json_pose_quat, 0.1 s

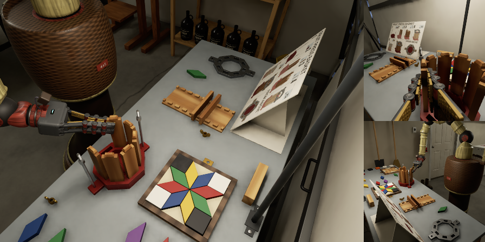R 480 -251 143, 77 58 -26, 60 -80 0, 11. Base. Camera 908 -548 719, -33 57 -75, 84 53 3
{"arm": {"position": [0.480, -0.251, 0.143], "rotation": [0.194, -0.754, -0.253, -0.575], "gripper": 0.011}, "base": [0.000, 0.000, 0.000]}

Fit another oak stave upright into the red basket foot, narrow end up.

{"arm": {"position": [0.479, -0.251, 0.138], "rotation": [0.193, -0.754, -0.252, -0.575], "gripper": 0.000}}
